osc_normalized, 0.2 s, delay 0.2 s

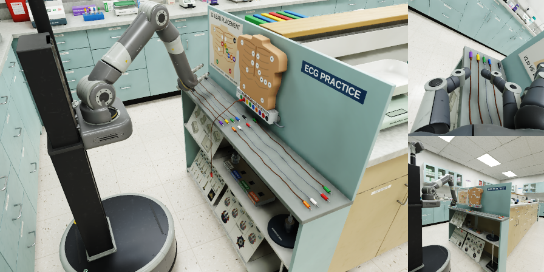R 603 419 835, 32 85 -41, 87 -9 48, 21, tips 0 -23 176, 30 125 156, 0 21 178, -30 125 157. Base. Camera 5 -1159 1580, 33 76 -56, 91 -42 -2

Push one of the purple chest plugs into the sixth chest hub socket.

[-0.013, 0.059, -0.029, -0.006, 0.038, 0.044, 0.72, 0.000, 0.000, 0.000, 0.000, 0.000, 0.000, 0.000, 0.000, 0.000, 0.000, 0.000, 0.000, 0.000, 0.000, 0.000]
